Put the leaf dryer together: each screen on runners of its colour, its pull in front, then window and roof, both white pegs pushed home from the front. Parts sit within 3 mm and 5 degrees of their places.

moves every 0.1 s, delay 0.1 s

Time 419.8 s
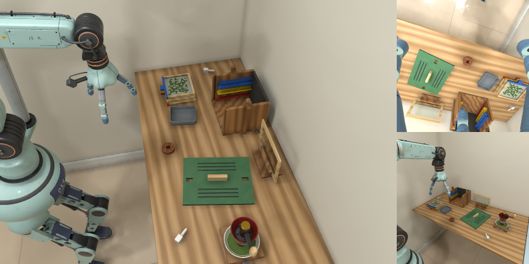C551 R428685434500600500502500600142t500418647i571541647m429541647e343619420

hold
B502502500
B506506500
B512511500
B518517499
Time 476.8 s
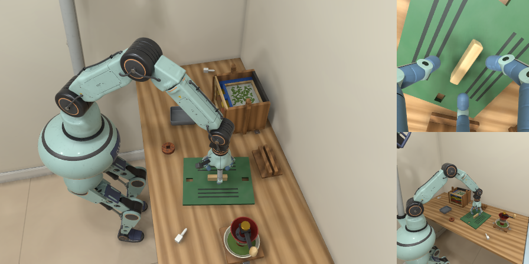C551 R517775422500600500500500600067t500459646i536521647m465521647e458655447

R500520502
R500514501
R500507500
hold
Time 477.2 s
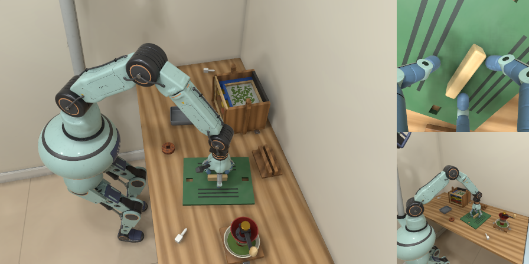C551 R517783423500600500500500600067t500459646i536521647m465521647e461659446

R500500500
hold
Rt500510500i492495500m509494500
Rt500507503i491495500
Rt500512501i491495500m509495500
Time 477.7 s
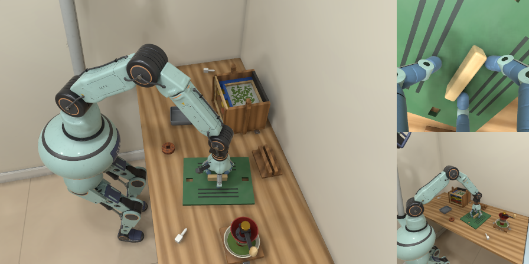C551 R517784423500600500500500600059t500463646i533519647m468519647e461659446

Rt500513500i494496500m505497500
Rt500516497
Rt500516497
Rt500516496
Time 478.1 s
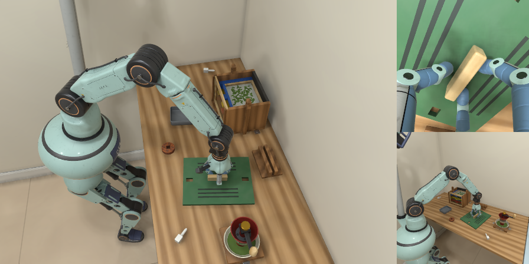C551 R517784423500600500500500600038t500479646i526515647m474515647e461659446

Rt500515496
Rt500514496i499499500m501499500
Rt500514496i498497500m502497500
Rt500514495i497494499m502494499
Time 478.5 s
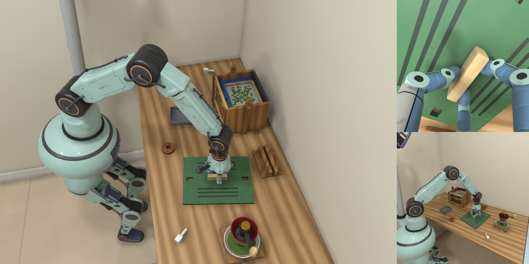C551 R517784423500600500500500600032t500489645i525517647m475517647e461659446

Rt500516493i497491498m503491498
Rt500515493i496487497m504487497
R500499500i495484496m504484496
R500491500
R500481502500501500500
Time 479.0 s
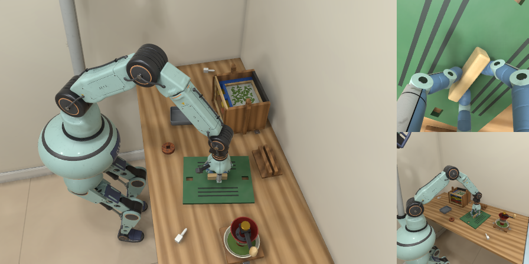C551 R517783423500600500500500600031t500491647i525517647m475517647e461659446

R499468510500506500500
R498458518500511500500
R499452524500515500500
R499451527500517501500
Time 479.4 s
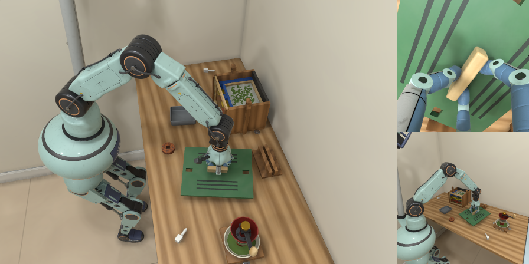C551 R517771427500600500509500600031t500490648i525516647m475516647e455651450

R500451529500518501500
R501451531500519500500
R502451534501519500500
R502454535501519500500
